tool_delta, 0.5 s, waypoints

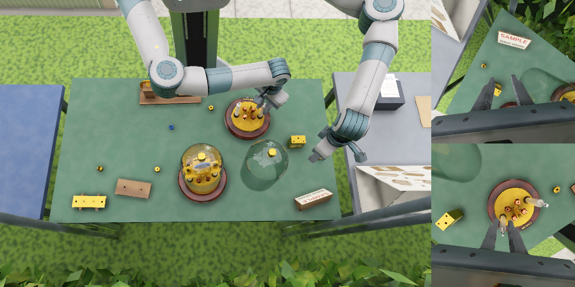R 216 1078 531, 0 100 0, -67 0 75, 24. L 379 997 319, 0 100 0, -74 0 -67, 42. Base. Camera 1189, 3 94 34, 100 -3 0

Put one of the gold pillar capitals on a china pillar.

R522506400500500500500 L496499498 B499499500
